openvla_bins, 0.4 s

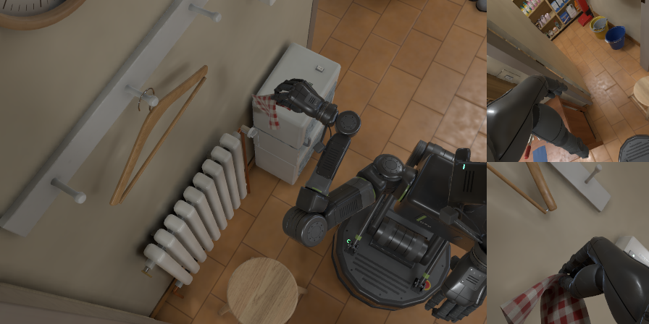R 94 -189 1374, -67 -20 71, -51 -57 -64, 0, tips 15 37 124, 21 49 125, 3 46 125, -13 47 122, -28 49 109. L 426 259 1010, 9 29 95, 52 -83 20, 96, tips 15 12 123, 21 -106 124, 4 -106 125, -13 -107 122, -28 -104 102. Camera 2447, -5 -36 -93

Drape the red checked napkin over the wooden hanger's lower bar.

96 153 73 161 80 144 0 128 128 128 128 128 128 128 128 128 128 128 128 128 128 128 128 128 128 128 128 128 255 128 128 128 128 128 128 128 128 128 128 128 128 128 128 128
